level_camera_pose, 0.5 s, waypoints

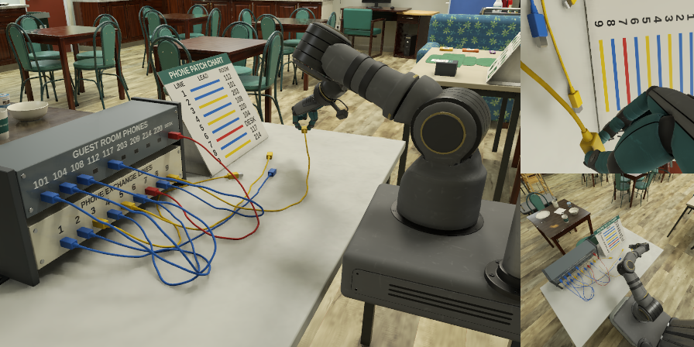R 120 390 1247, 6 85 53, -99 0 11, 5, tips 13 26 104, 13 50 105, 6 38 52. Base. Camera 1312, 0 39 92, 100 0 0
R530598562506585553401500511005t500500500i500500500m500500500 B500500500

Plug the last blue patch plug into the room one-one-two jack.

R544614579523584548410501543000t501511497i501490497
